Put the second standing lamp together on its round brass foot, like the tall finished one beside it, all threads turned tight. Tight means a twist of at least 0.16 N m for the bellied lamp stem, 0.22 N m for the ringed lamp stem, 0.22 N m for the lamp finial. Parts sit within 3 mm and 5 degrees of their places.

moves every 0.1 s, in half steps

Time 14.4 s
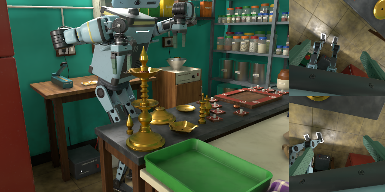C515 R472554566500600500449500414110e398513580 L552531645500600500450500414110e576490717

hold
B501499499
B502496497
B503492494
B505488492
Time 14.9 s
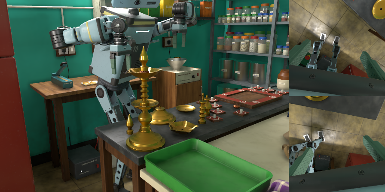C515 R471554565499600500448500415110e396513578 L552531642500600499449499414110e576490714

B507485489
B509481486
B511478483
B512475481
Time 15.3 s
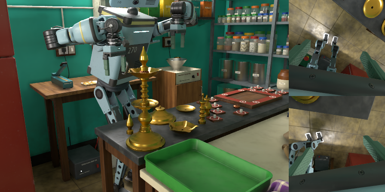C515 R464554556500600500445500417110e390513573 L548531630500600500445499416110e575490701

B513471479
B514469478
B515467476
B516465474
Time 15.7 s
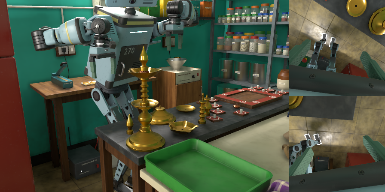C515 R451554541500600500439500421110e379513563 L540531610500600500440500420110e573490678

B516464474
B517463473
B517462472
B517461472
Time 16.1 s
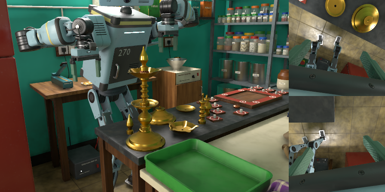C515 R435554525500600501433500426110e365513553 L529531586500600500433500425110e567490652

B517461472
B517462472
B517463473
B516465474
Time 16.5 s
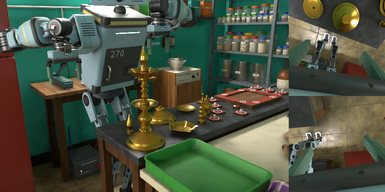C515 R417554510500600501427500432110e349513544 L516531563500600500427500431110e559490625

B515466475
B514468477
B514470478
B512473480
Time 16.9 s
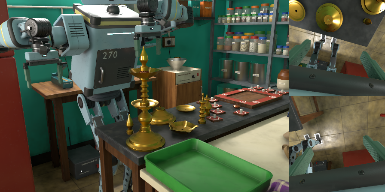C515 R400554499500600501422500438110e336513538 L503531544500600500422500437110e551490603

B511477483
B510480485
B508483487
B506486490
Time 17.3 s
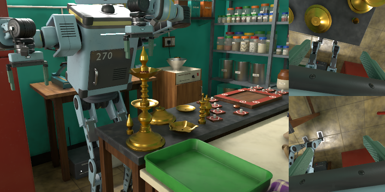C515 R390554492500600501419500441110e327513534 L494531532500600500420500441110e545490589

B504490493
B503494496
hold
hold
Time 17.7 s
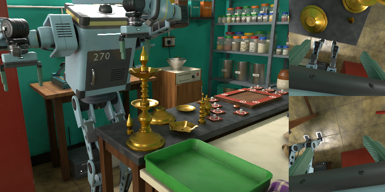C515 R386554490500600501418500443110e324513533 L491531528500600500419500442110e543490584

hold
hold
hold
hold
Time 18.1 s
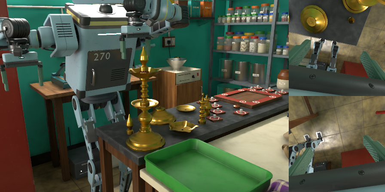C515 R386554490500600501418500442110e324513533 L491531529500600500419500442110e543490585

hold
R506500498 L504502502500496500475
R527496486 L528516512500476500500
R553490471 L556530524500454500500
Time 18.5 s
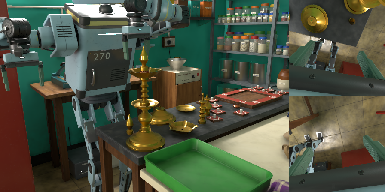C515 R388554489500600501418500442110e325512530 L494533530500600500423500436087e545490586

R580486460 L578542530500430500500
R595484454 L587546536500412500500
R597484453 L586544537500404500500
R592484453499500498500e576456441 L581540533500402500500
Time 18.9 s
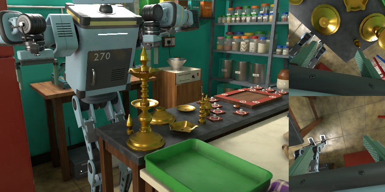C515 R407551479499600501418500442110e340504515 L512542537500600500475500403085e559495597

R583488458e572456453 L574540531500402500500
R572488463 L571538530500402500500
R556490472 L571536530500402500500e535506556
R542494480 L569536531500402500500
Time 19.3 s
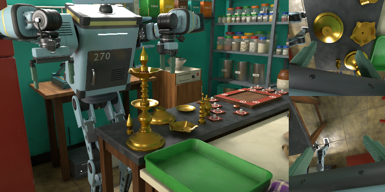C515 R423548470500600501418500443110e355496506 L528551543500600500547500412085e568497609

R522496489 L568534530500402500500
L567534528500404500500
R500500500 L567534528500404500500
R500500500 L568536530502404499500
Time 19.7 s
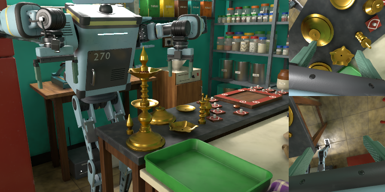C515 R426548469500600500418500443110e358495505 L543558550500600500594500467085e574501621

L571536530502402499500e518510549
L572538532500402500500e516510550
L576542534500404500500e514516547
L580546536500404500500
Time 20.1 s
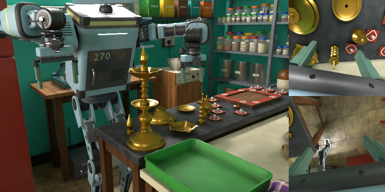C515 R426548469500600500418500443110e357495505 L560567557500600500592500539085e577504631

L575544532500414500500
L567544531500428500500
L548540522500448500500
L533534515502464499500
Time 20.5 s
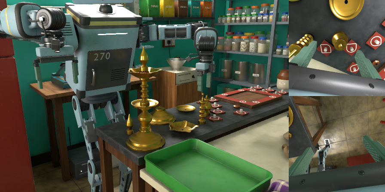C515 R426548469500600500418500443110e357495505 L574577563499600500558501582085e579509639

L516518506500482497500
L504508502
L498500501500500500500
hold
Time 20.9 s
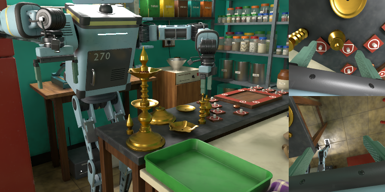C515 R426548469500600500418500443110e357495505 L576579564500600500551500586085e579510640

L502502499
L503524498
L503546498
L504560499
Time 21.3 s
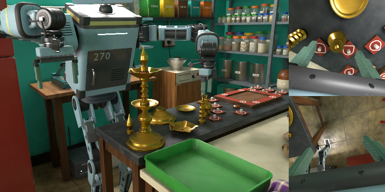C515 R426548469500600500418500443110e357495505 L577584564500600500551500586085e579512639

L504566499e497522490
L500564500e497520490
L500556500e497520492
L500546500
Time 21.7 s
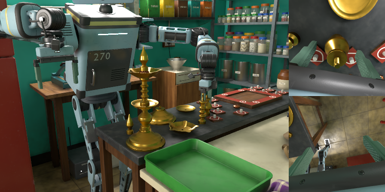C515 R426548469500600500418500443110e357495505 L577598564500600501551500586085e578517636

L502532499
L500518500
hold
hold
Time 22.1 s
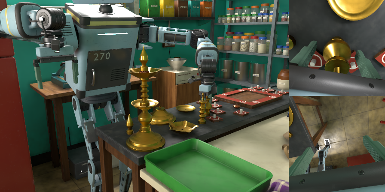C515 R426548469500600500418500443110e357495505 L577602564500600500551500586085e578519635

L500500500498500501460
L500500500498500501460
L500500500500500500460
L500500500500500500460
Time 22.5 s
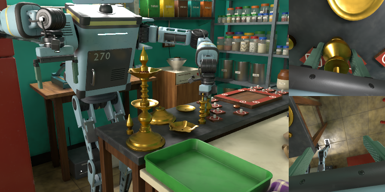C515 R426548469500600500418500443110e357495505 L577602564500600500551500586054e578519636

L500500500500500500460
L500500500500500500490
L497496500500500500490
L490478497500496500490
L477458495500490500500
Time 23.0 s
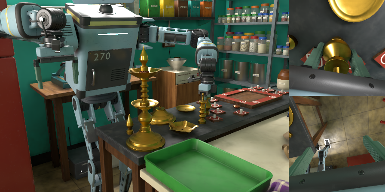C515 R426548469500600500418500443110e357495505 L576600564500600500549500587054e578519636

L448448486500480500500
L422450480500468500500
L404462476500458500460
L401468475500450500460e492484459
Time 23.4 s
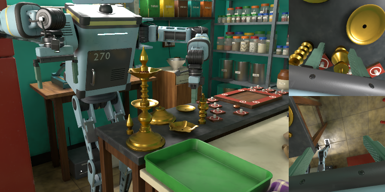C515 R426548469500600500418500443110e357495505 L558590559500600499524501597045e578515632

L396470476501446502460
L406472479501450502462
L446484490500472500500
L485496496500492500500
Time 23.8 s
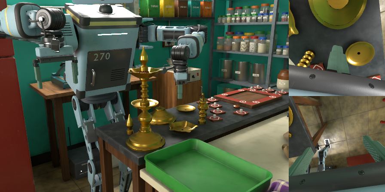C515 R426548469500600500418500443110e357495505 L542585556500600499497501600000e575513623

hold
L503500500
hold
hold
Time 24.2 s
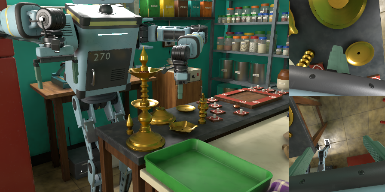C515 R426548469500600500418500443110e357495505 L543585556500600500497500600000e575513623

L527494507500506500540
L558488515500516500540
L578482520500524500540
L587480521500528500540
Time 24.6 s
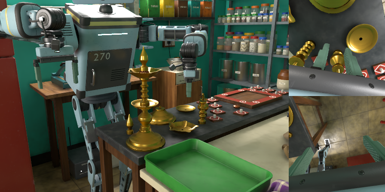C515 R426548469500600500418500443110e357495505 L556582559500600500510500599040e577512630

L581480520500528500540
L570486516502524499537
L555496512502516499500
L539504509500510500500
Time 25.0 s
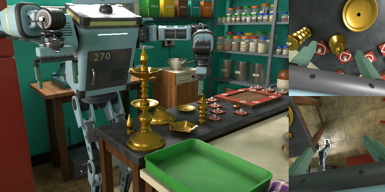C515 R426548469500600500418500443110e357495505 L570580562500600500525500597084e579511637

L519504506500506500500
L506502501
hold
hold
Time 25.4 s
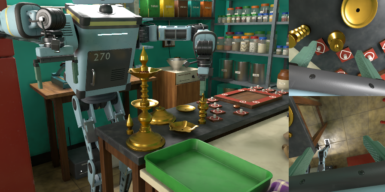C515 R426548469500600500418500443110e357495505 L572581563500600500527500596084e579511638

L504532499e499506496
L507564500
L506578498
L503576498
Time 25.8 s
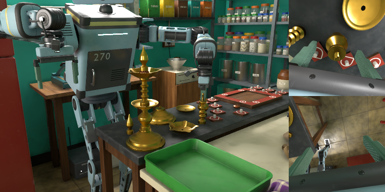C515 R426548469500600500418500443110e357495505 L573594562500600501527499596084e579516636

L502564499
L500546500
L500524500
hold
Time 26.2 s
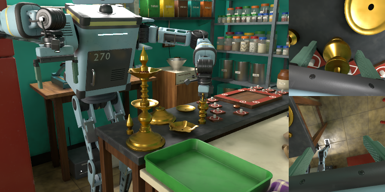C515 R426548469500600500418500443110e357495505 L573603562500600500527500596084e578521634

L500500500
hold
L500500500500498500460
L500500500500498500460
L500500500500500500460
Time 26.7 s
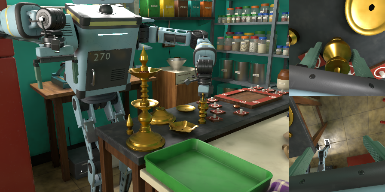C515 R426548469500600500418500443110e357495505 L573603562500600500526500596056e578521634

L500500500500500500460
L500500500500500500490
L500500500500500500490
L499496498500500500490
L488478497500496500500
L470456492500492500500
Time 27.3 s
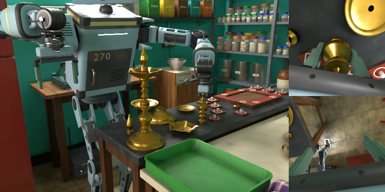C515 R426548469500600500418500443110e357496505 L572601562500600501525499597055e578520634

L438446483500480500500e498472484
L406448476500468500500
L390450471500460500500
L389456472500456500500
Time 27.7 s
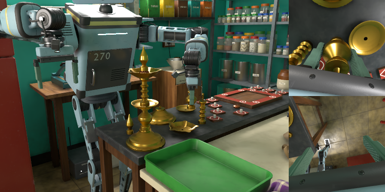C515 R426548469500600500418500443110e357495505 L554591558500600500504500600055e577516628

L389458472500454500500
L391460475500456500500e478484435
L399462476500462500500e474482437
L410468478500468500500e474488443
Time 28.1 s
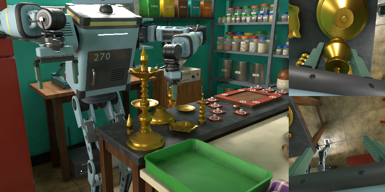C515 R426548469500600500418500443110e357495505 L530582552501600500472500596055e572513615

L431480483498478501500e476494453
L451496491501486502500e484500467
L474496494
L492496499498498501500
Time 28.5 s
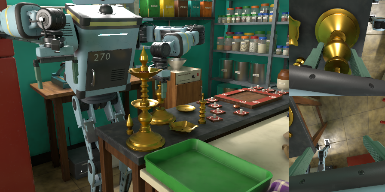C515 R426548469500600500418500443110e357496504 L518580549500600500461500592055e568512607

hold
hold
hold
L500502500
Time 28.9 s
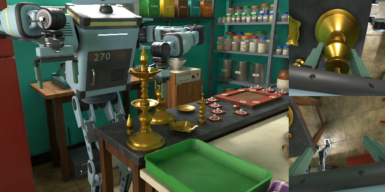C515 R426548469500600500418500443110e357496505 L518580549500600500461500592055e568513607

L498506501
L498508501
L498508501
L498508501
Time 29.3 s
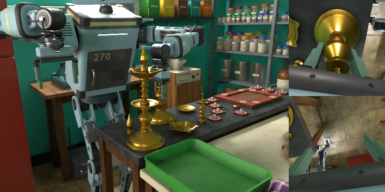C515 R426548469500600500418500443110e357496505 L518583550500600499461500592055e568514607

L498508501
L500508500
L500506500
L500506500
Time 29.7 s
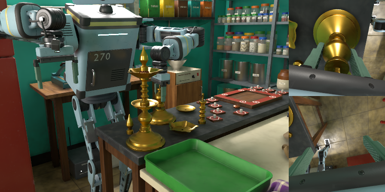C515 R426548469500600500418500443110e357496505 L518585550500600500461500592055e568515607

L500506500
L500504500
hold
hold
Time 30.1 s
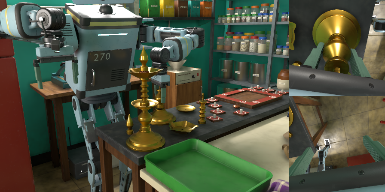C515 R426548469500600500418500443110e357496505 L518587550500600500461500592055e567516607

L501498502
hold
L500500500
hold
hold
L500496500
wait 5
L501498502500546500500
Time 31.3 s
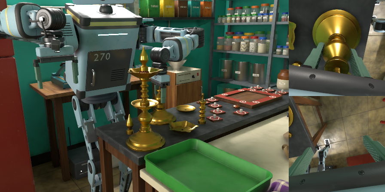C515 R426548469500600500418500443110e357496504 L518587550500600500461500592055e568516607

L501498502500592500500
L501498502500606500500
L501498502500608500500e499490498
L501498502500610500500
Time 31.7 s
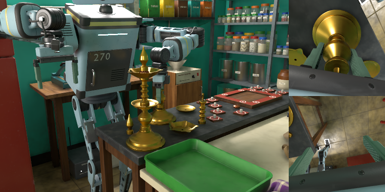C515 R426548469500600500418500443110e357496505 L518587550500600500533500594055e567515607

L502498503500610500500
L502498503500608500500e500490497
L502498503500608500500
L502498503500608500500
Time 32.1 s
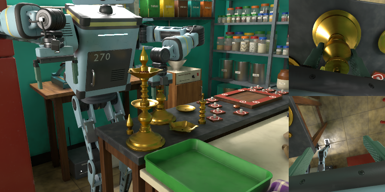C515 R426548469500600500418500443110e357496504 L518587550500600500592500539055e567514606

L502500503500610500500e499492498
L504500502500610500500
L504500502500608500500
L504500502500608500500e500492500
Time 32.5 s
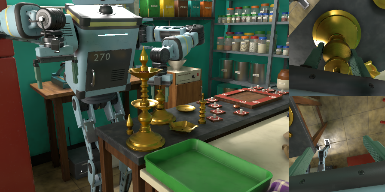C515 R426548469500600500418500443110e357496504 L518587550500600500591500459055e567513606

L504500502500610500500
L504500502502610499500
L504500502502608499500
L504500502502608499500e499492498
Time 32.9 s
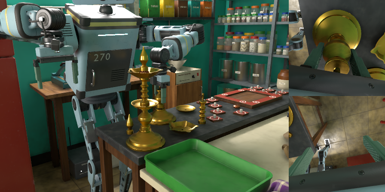C515 R426548469500600500418500443110e357496504 L518587550501600500532500405055e567512606

L504500502502608499500
L504500502502608499500
L504500502502608499500e499492498
L503500500502610499500
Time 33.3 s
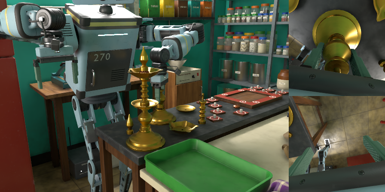C515 R426548469500600500418500443110e357496504 L518587550501600499453500412055e567510605

L503500500502610499500
L503500500502608499500e499494498
L503500500502610499500
L503500500502610499500
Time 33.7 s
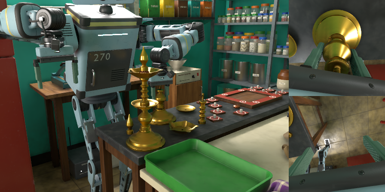C515 R426548469500600500418500443110e357496504 L518587550500600499403500476055e567509605

L503500500502606499500e498494497
L503500500502596499500
L503500500500580500500
L503500500500548500500
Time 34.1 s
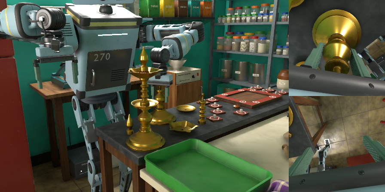C515 R426548469500600500418500443110e357496504 L518587550500600499411500545055e567509605

hold
hold
hold
L500496500500500500500
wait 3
L500496500500500500500
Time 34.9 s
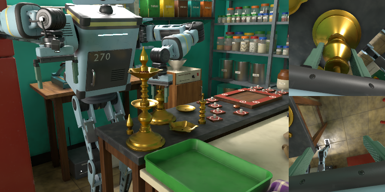C515 R426548469500600500418500443110e357496504 L518587550500600499415500552055e567509605

hold
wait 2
L500500500500492500510
L503502500500478500509
L503504500502442499500
